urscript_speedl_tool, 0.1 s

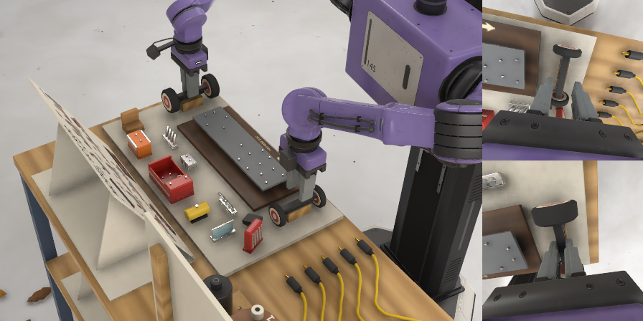R -122 1068 1463, 0 100 0, -54 0 84, 13. L 126 1042 1082, 0 100 0, 54 0 -84, 34. Base. Camera 1914, 0 67 75, 100 0 0

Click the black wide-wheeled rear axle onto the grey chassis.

speedl(in_tool([0.003, -0.176, -0.100, 0.00, 0.00, 0.00]), a=5) # right
rq_move(255) # right
speedl(in_tool([0.000, 0.000, 0.000, 0.00, 0.00, 0.00]), a=5) # left
rq_move(163) # left
set_base([0.000, 0.000, 0.00])
